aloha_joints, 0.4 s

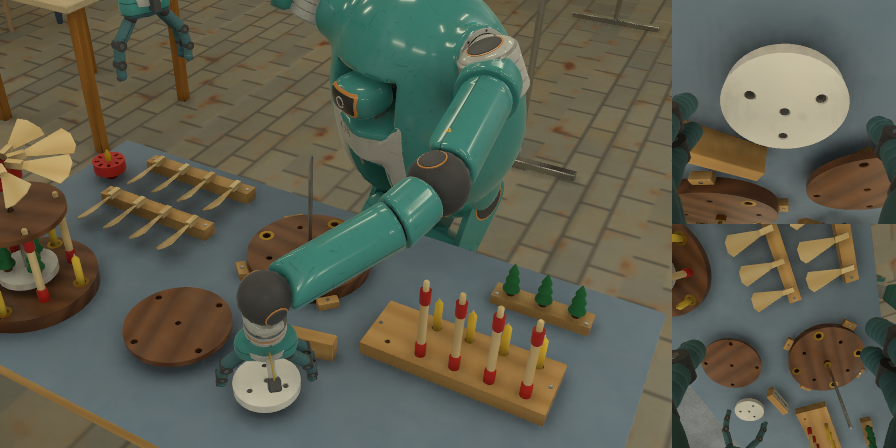R joints 119 71 -68 96 -66 105 54, 467 -207 1134, -1 4 -100, -100 -5 0, 115, tips 0 -67 146, 12 65 146, -12 65 147. L joints 92 51 -82 44 -64 83 -22, 604 287 823, -16 -27 -95, 86 -51 0, 122, tips 0 70 145, 12 -69 147, -12 -69 147. Torso joints 440. Base. Camera 1059 974 1709, -53 -61 -59, -76 65 0
[1.605, 0.889, -1.433, 0.760, -1.125, 1.444, -0.386, 0.96, 0.000, 0.070, 0.145, 0.012, -0.069, 0.147, -0.012, -0.069, 0.147, 2.085, 1.245, -1.189, 1.678, -1.155, 1.838, 0.942, 0.91, 0.000, -0.067, 0.146, 0.012, 0.065, 0.146, -0.012, 0.065, 0.147, 0.440, 0.000, 0.000, 0.000]

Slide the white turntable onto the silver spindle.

[1.575, 0.854, -1.436, 0.719, -1.135, 1.412, -0.410, 0.96, 0.000, 0.070, 0.145, 0.012, -0.069, 0.147, -0.012, -0.069, 0.147, 2.085, 1.245, -1.189, 1.678, -1.155, 1.838, 0.942, 0.92, 0.000, -0.068, 0.146, 0.012, 0.065, 0.146, -0.012, 0.065, 0.146, 0.439, 0.000, 0.000, 0.000]
